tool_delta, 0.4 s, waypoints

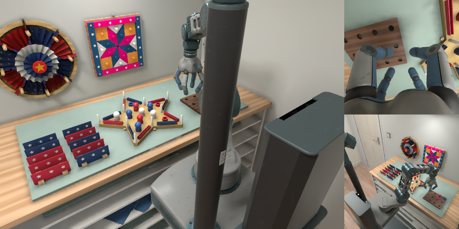R 76 524 1030, 0 100 0, -91 0 40, 59, tips 0 -39 157, 39 0 157, 0 39 158, -39 0 157. Base. Camera 630, -1 55 84, 100 1 0

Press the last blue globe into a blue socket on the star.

R362449508500499479500t500499500i501500500m500500500r500500500 B500500500
